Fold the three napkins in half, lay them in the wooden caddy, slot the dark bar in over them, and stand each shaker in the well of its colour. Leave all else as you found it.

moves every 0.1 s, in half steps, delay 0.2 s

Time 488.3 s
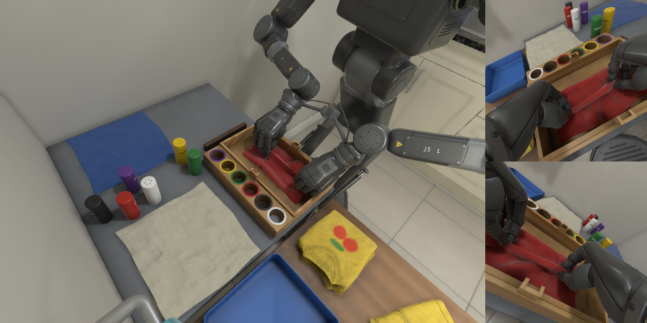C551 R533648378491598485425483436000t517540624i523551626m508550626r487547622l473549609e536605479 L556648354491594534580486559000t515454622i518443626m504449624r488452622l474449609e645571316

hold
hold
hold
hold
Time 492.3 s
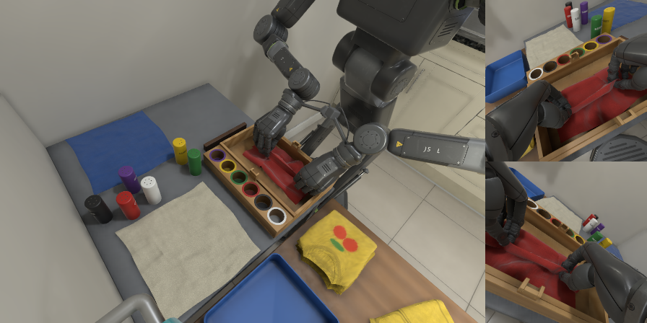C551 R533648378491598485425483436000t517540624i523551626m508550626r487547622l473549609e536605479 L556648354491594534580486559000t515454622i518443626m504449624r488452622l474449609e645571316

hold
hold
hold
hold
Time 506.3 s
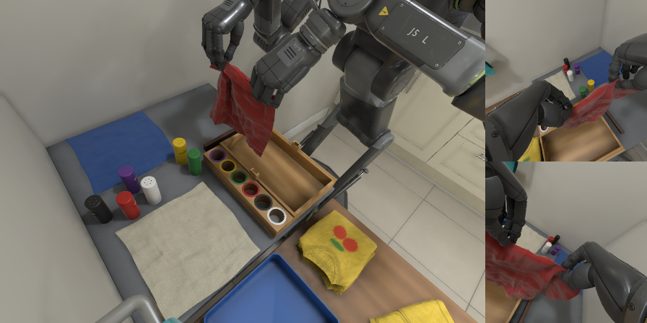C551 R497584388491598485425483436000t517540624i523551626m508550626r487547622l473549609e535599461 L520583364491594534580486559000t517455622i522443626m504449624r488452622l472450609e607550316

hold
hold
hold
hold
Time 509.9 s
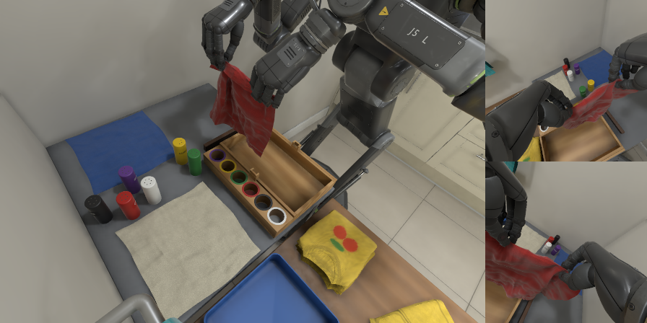C551 R497584388491598485425483436000t517540624i523551626m508550626r487547622l473549609e535599461 L520583364491594534580486559000t517455622i522443626m504449624r488452622l472450609e607550316

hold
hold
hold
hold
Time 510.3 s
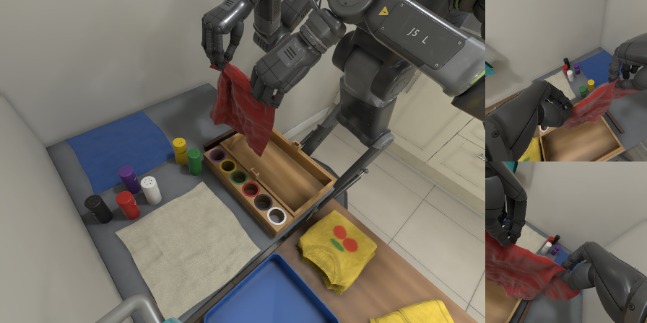C551 R497584388491598485425483436000t517540624i523551626m508550626r487547622l473549609e535599461 L520583364491594534580486559000t517455622i522443626m504449624r488452622l472450609e607550316

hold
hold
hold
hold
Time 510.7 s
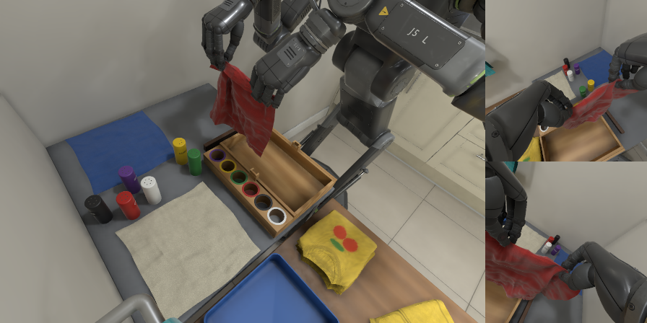C551 R497584388491598485425483436000t517540624i523551626m508550626r487547622l473549609e535599461 L520583364491594534580486559000t517455622i522443626m504449624r488452622l472450609e607550316

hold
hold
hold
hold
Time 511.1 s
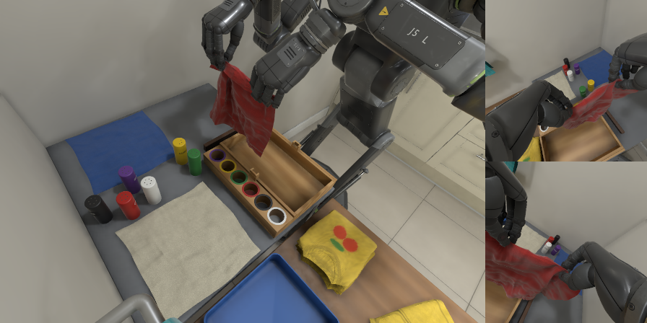C551 R497584388491598485425483436000t517540624i523551626m508550626r487547622l473549609e535599461 L520583364491594534580486559000t517455622i522443626m504449624r488452622l472450609e607550316

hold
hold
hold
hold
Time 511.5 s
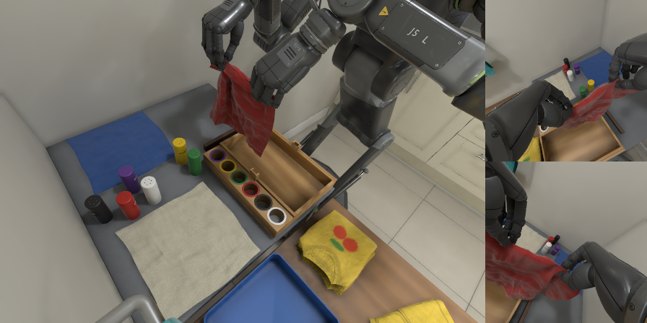C551 R497584388491598485425483436000t517540624i523551626m508550626r487547622l473549609e535599461 L520583364491594534580486559000t517455622i522443626m504449624r488452622l472450609e607550316

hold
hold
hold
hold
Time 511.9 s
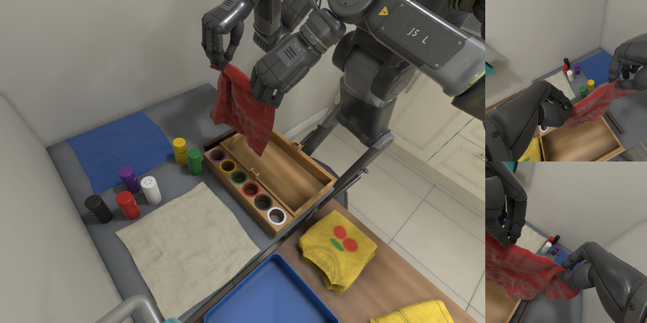C551 R497584388491598485425483436000t517540624i523551626m508550626r487547622l473549609e535599461 L520583364491594534580486559000t517455622i522443626m504449624r488452622l472450609e607550316

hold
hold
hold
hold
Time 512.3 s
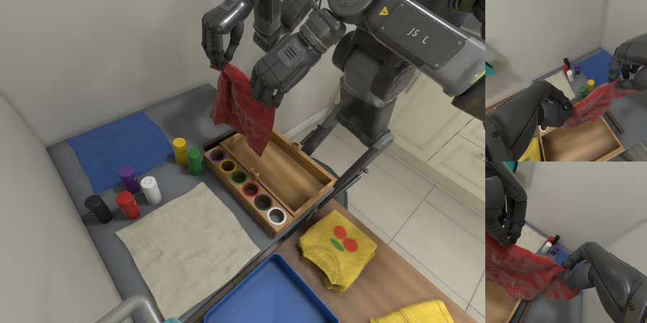C551 R497584388491598485425483436000t517540624i523551626m508550626r487547622l473549609e535599461 L520583364491594534580486559000t517455622i522443626m504449624r488452622l472450609e607550316

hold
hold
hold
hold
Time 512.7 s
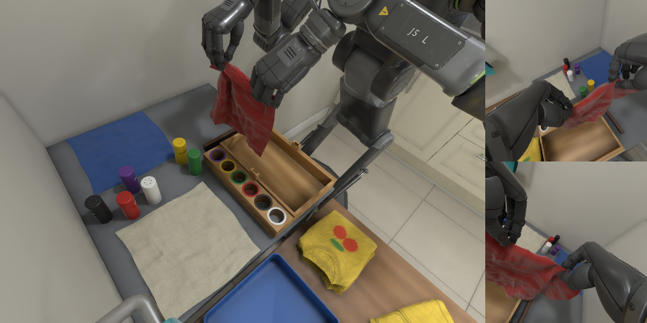C551 R497584388491598485425483436000t517540624i523551626m508550626r487547622l473549609e535599461 L520583364491594534580486559000t517455622i522443626m504449624r488452622l472450609e607550316

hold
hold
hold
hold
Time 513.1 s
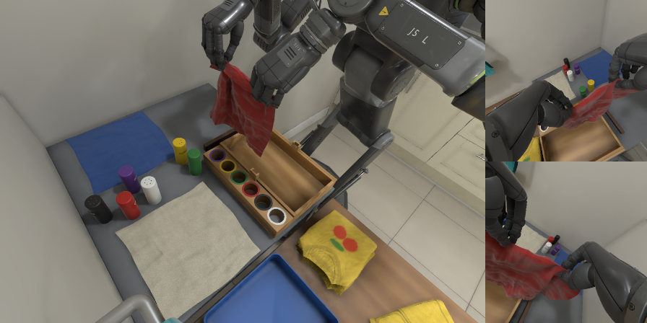C551 R497584388491598485425483436000t517540624i523551626m508550626r487547622l473549609e535599461 L520583364491594534580486559000t517455622i522443626m504449624r488452622l472450609e607550316

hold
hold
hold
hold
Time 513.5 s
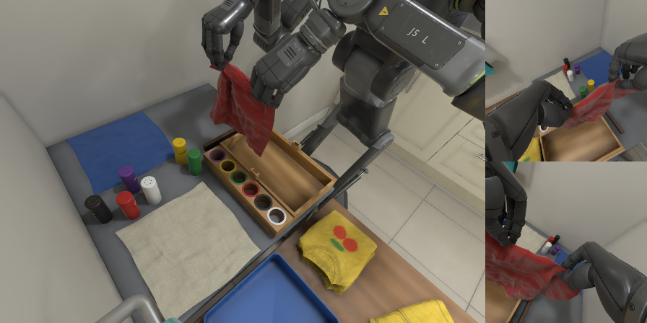C551 R497584388491598485425483436000t517540624i523551626m508550626r487547622l473549609e535599461 L520583364491594534580486559000t517455622i522443626m504449624r488452622l472450609e607550316

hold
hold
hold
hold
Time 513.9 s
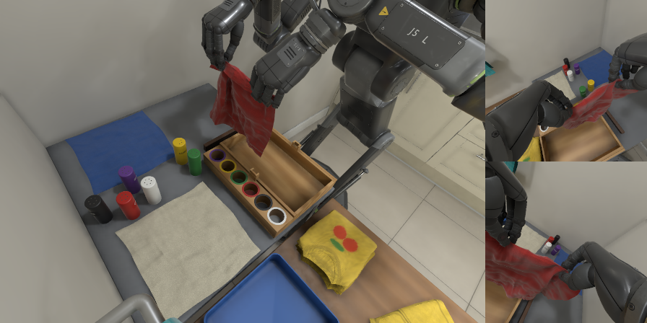C551 R497584388491598485425483436000t517540624i523551626m508550626r487547622l473549609e535599461 L520583364491594534580486559000t517455622i522443626m504449624r488452622l472450609e607550316

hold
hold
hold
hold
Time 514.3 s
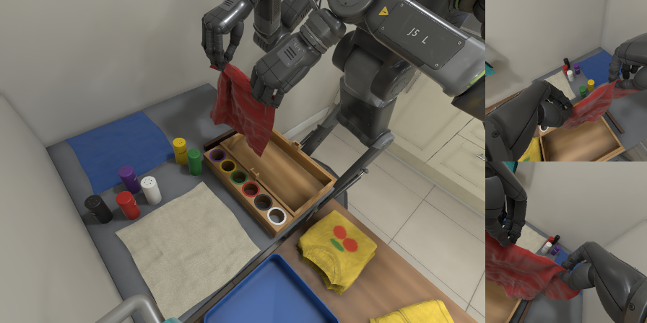C551 R497584388491598485425483436000t517540624i523551626m508550626r487547622l473549609e535599461 L520583364491594534580486559000t517455622i522443626m504449624r488452622l472450609e607550316

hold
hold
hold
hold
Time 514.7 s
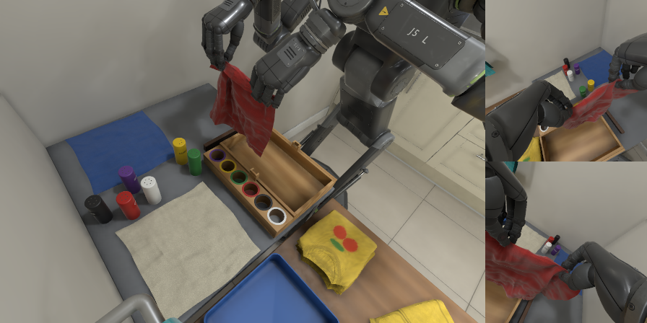C551 R497584388491598485425483436000t517540624i523551626m508550626r487547622l473549609e535599461 L520583364491594534580486559000t517455622i522443626m504449624r488452622l472450609e607550316

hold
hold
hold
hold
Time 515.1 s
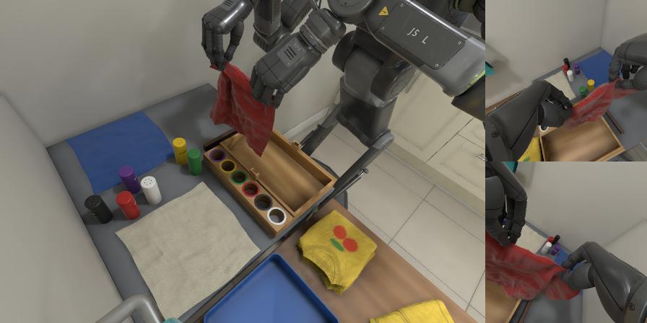C551 R497584388491598485425483436000t517540624i523551626m508550626r487547622l473549609e535599461 L520583364491594534580486559000t517455622i522443626m504449624r488452622l472450609e607550316

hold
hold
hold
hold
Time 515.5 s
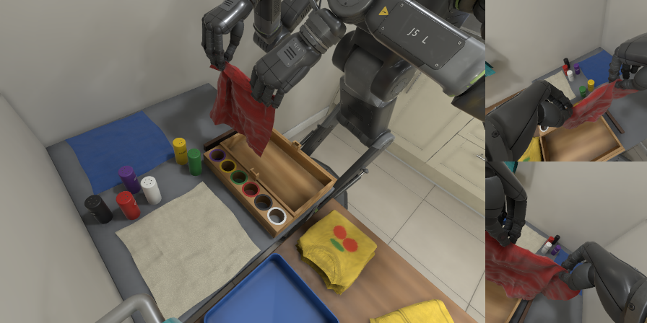C551 R497584388491598485425483436000t517540624i523551626m508550626r487547622l473549609e535599461 L520583364491594534580486559000t517455622i522443626m504449624r488452622l472450609e607550316

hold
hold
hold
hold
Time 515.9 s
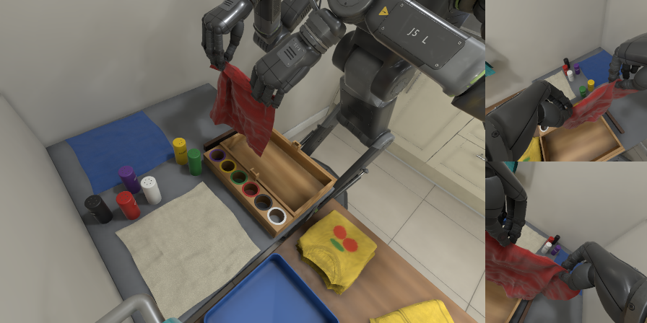C551 R497584388491598485425483436000t517540624i523551626m508550626r487547622l473549609e535599461 L520583364491594534580486559000t517455622i522443626m504449624r488452622l472450609e607550316

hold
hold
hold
R498498511 L498496511
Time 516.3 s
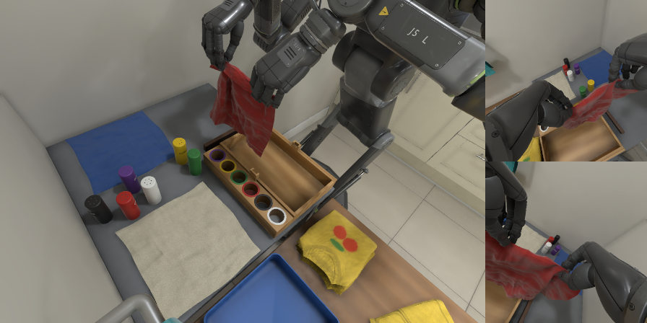C551 R497584388491598485425483436000t517540624i523551626m508550626r487547622l473549609e535599461 L520583364491594534580486559000t517455622i522443626m504449624r488452622l472450609e607550316

R495498518e491500518 L495494518
R493498526e484498528 L494496525
R491498530e478496534 L492498528
R490498534e476494542 L491498532
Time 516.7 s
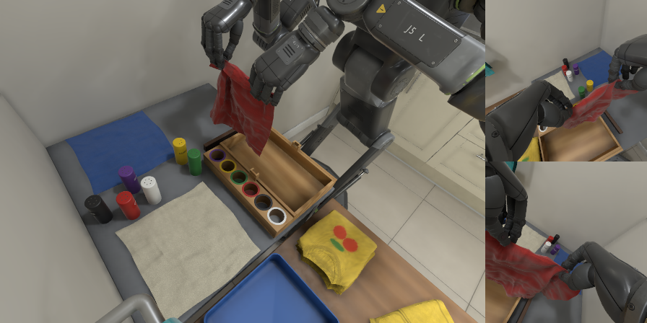C551 R496584390491598485425483436000t517540624i523551626m508550626r487547622l473549609e534599462 L519583366491594534580486559000t517455622i522443626m504449624r488452622l472450609e606550316

R492496535e472492548 L490498534
R491496537e470488554 L492498535
R491498540e472488555 L492498538
R492498542e482494550 L493498541
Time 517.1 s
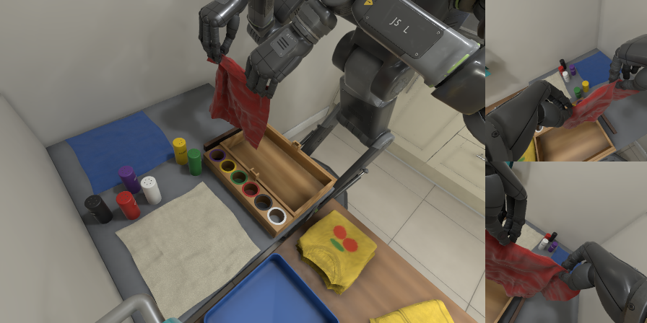C551 R494583397491598485425483436000t517540624i523551626m508550626r487547622l473549609e529598470 L517583372491594534580486559000t517455622i522443626m504449624r488452622l472450609e601550319

R494498546 L494498543
R495498549 L494498546
R495498549 L494498546
R498498548 L496498547
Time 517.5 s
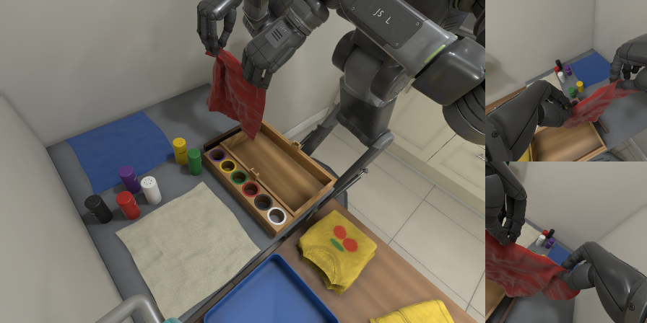C551 R492583405491598485425483436000t517540624i523551626m508550626r487547622l473549609e525597480 L515583380491594534580486559000t517455622i522443626m504449624r488452622l472450609e595550322

R498498551 L499498549
R503500552 L503500552
R504500553 L504500553
R509500556 L509502553
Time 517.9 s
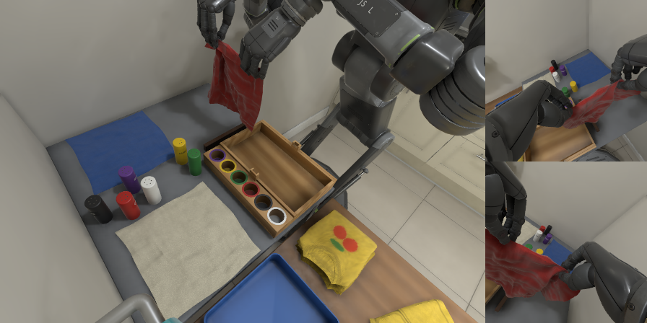C551 R491584415491598485425483436000t517540624i523551626m508550626r487547622l473549609e526598488 L514583389491594534580486559000t517455622i522443626m504449624r488452622l472450609e588551327

R513502558 L514504556e471498527
R516508560 L519508560
R502496501 L496494491
hold
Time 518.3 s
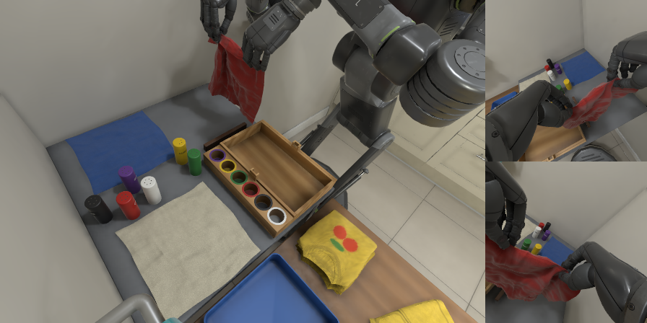C551 R492584422491598485425483436000t517540624i523551626m508550626r487547622l473549609e528599495 L516584400491594534580486559000t517455622i522443626m504449624r488452622l472450609e582552332

R502496501500500500500
hold
hold
L502496501
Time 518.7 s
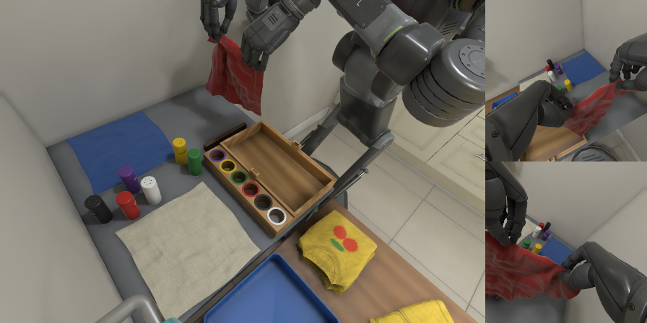C551 R492583422491598485425483436000t517540624i523551626m508550626r487547622l473549609e528599495 L515584397491594534580486559000t517455622i522443626m504449624r488452622l472450609e583551331

hold
hold
hold
hold
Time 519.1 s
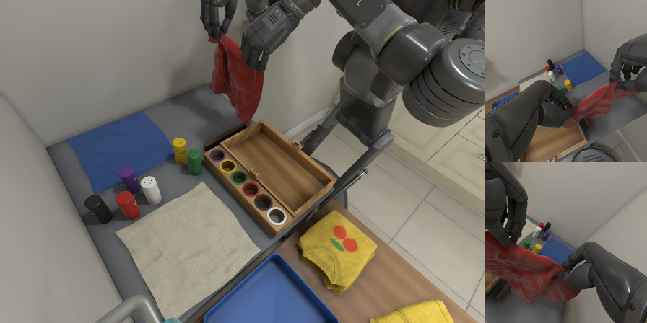C551 R492583422491598485425483436000t517540624i523551626m508550626r487547622l473549609e528599495 L515583397491594534580486559000t517455622i522443626m504449624r488452622l472450609e583551331

hold
hold
hold
hold
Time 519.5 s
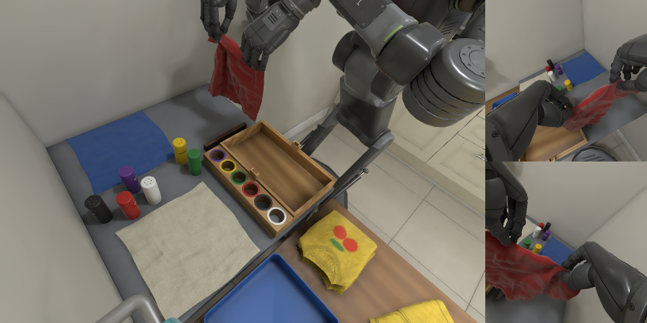C551 R492583422491598485425483436000t517540624i523551626m508550626r487547622l473549609e528599495 L515583397491594534580486559000t517455622i522443626m504449624r488452622l472450609e583551331

hold
hold
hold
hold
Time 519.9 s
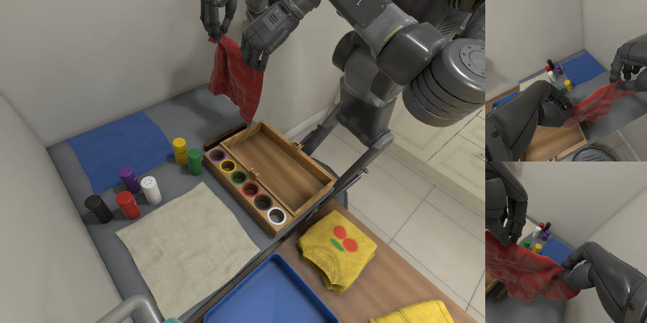C551 R492583422491598485425483436000t517540624i523551626m508550626r487547622l473549609e528599495 L515583397491594534580486559000t517455622i522443626m504449624r488452622l472450609e583551331

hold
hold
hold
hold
